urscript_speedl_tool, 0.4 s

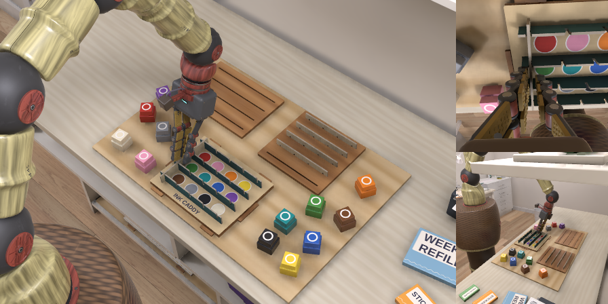R -187 1232 1016, -24 94 -24, 72 0 -69, 10. Base. Camera 2109, -5 77 63, 100 7 0

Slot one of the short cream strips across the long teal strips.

speedl(in_tool([-0.006, -0.001, -0.017, 0.00, 0.00, 0.00]), a=5)
rq_move(236)
set_base([0.000, 0.000, 0.000])
